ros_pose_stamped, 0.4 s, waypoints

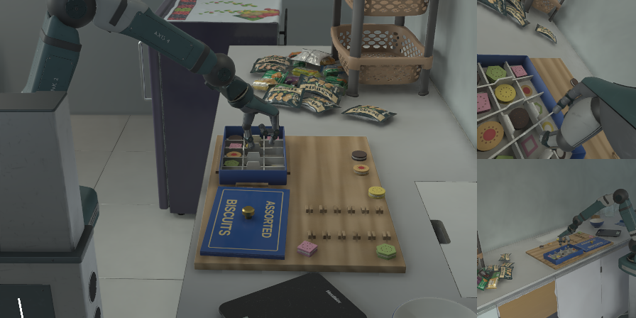R 288 -486 87, 1 0 -100, 39 -92 1, 23, tips 15 21 124, 15 74 125, 6 43 73. Base. Camera -1228 -470 783, 90 3 -44, 2 -100 -1
pose: {position: {x: 0.2879, y: -0.4856, z: 0.0874}, orientation: {x: 0.980, y: 0.201, z: 0.003, w: 0.002}}
gripper: {position: 0.0227}
thumb: {thumb_x: 0.0152, thumb_y: 0.0208, thumb_z: 0.1242}
index: {index_x: 0.0152, index_y: 0.0737, index_z: 0.1252}
middle: {middle_x: 0.0063, middle_y: 0.0434, middle_z: 0.0734}
base: {forward: 0.0000, left: 0.0000, turn_left: 0.000}

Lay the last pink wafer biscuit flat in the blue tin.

pose: {position: {x: 0.1379, y: -0.5216, z: 0.0851}, orientation: {x: 0.999, y: 0.033, z: 0.018, w: 0.001}}
gripper: {position: 0.0229}
thumb: {thumb_x: 0.0152, thumb_y: 0.0199, thumb_z: 0.1242}
index: {index_x: 0.0145, index_y: 0.0735, index_z: 0.1252}
middle: {middle_x: 0.0063, middle_y: 0.0433, middle_z: 0.0744}
base: {forward: 0.0000, left: 0.0000, turn_left: 0.001}
